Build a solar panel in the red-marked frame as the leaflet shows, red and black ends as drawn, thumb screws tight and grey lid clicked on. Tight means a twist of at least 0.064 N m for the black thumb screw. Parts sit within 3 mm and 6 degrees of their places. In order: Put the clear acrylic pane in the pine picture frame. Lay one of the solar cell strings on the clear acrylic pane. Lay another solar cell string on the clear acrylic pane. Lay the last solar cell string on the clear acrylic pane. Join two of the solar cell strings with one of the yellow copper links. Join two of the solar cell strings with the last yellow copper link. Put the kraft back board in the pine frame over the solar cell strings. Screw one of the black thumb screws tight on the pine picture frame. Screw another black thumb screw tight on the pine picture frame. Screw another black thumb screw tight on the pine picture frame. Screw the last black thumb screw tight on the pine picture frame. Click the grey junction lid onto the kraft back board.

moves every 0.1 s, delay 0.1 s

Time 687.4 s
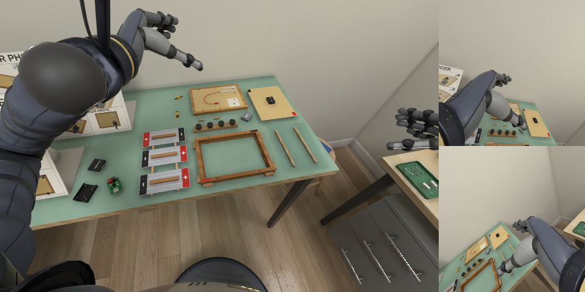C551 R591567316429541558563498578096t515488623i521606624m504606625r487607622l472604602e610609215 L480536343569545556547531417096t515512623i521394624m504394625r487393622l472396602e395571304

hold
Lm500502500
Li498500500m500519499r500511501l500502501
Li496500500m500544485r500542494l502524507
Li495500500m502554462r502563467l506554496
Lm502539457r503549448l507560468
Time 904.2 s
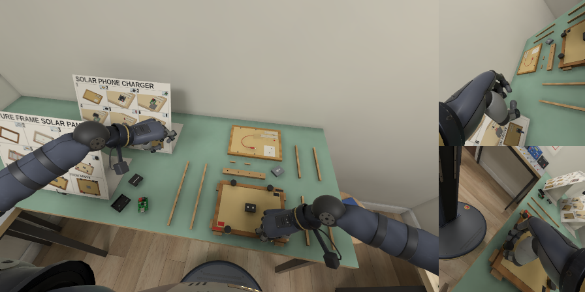C551 R538658284500600500400500498021t515523624i524560625m506559625r490543556l478541551e625589245 L452620347512594532417527451010t518471606i518435607m507457574r490460566l479461559e371584262

R494500493
R492500494
R491500497t501502499
R491500501t501504499
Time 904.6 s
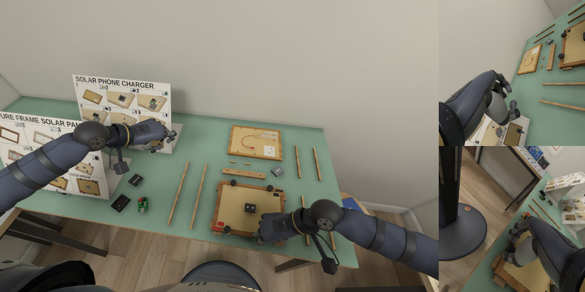C551 R536658281500600500400500498029t515519625i524563625m506562625r490543556l478541551e625591245 L452620347512594532417527451010t518471606i518435607m507457574r490460566l479461559e371584262

R491499505t500506499
R492499508t499507499
R495500511t496509499
R499500513501500500500t494509499
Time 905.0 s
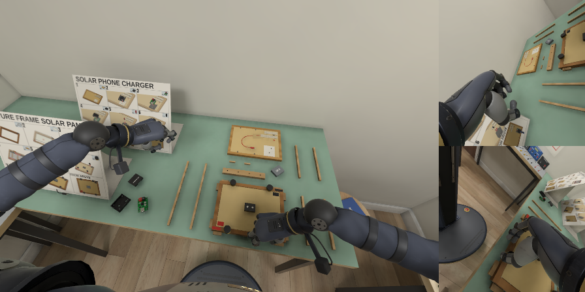C551 R532658282500600499400500498030t521518624i524563625m506562625r490543556l478541551e623593247 L451619347512594532417527451010t518471606i518435607m507457574r490460566l479461559e371584263

R502499513t490509498
R504499514t488507499
R507499514
R509499513t482504499
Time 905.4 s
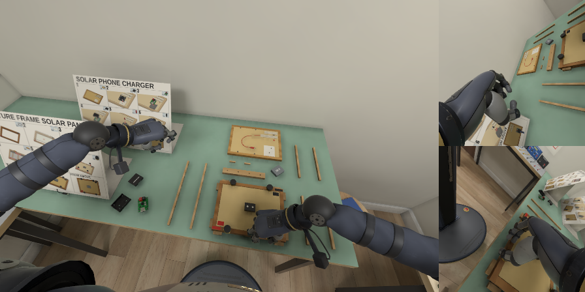C551 R533659284500600499400500499024t528523623i524563625m506562625r490543556l478541551e622594248 L452619347512594532417527451010t518471606i518435607m507457574r490460566l479461559e371584263

R510499510t479501499
R510500508t477499499
R507500504t479500499
R503499497t484504498
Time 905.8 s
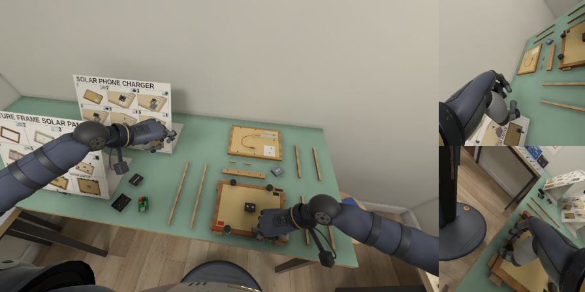C551 R536659285500600500400500499026t517521624i524563625m506562625r490543556l478541551e624591247 L452619347512594532417527451010t518471606i518435607m507457574r490460566l479461559e371584263

R500499491t499500500
R498500490t508497501
R496500492t511498501
R493500495t512501501
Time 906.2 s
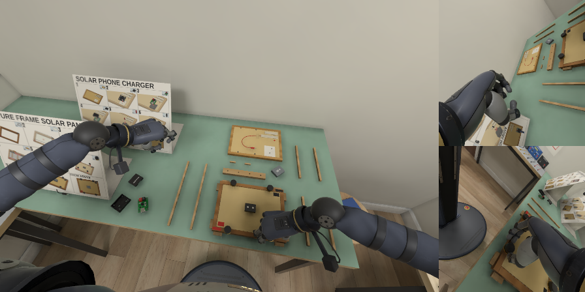C551 R537658283500600500400500498027t506521623i524563625m506562625r490543556l478541551e625590245 L452620347512594532417527451010t518471606i518435607m507457574r490460566l479461559e372584263

R490500498t508503500
R490500501t506504500
R491500504t502506500
R493500507
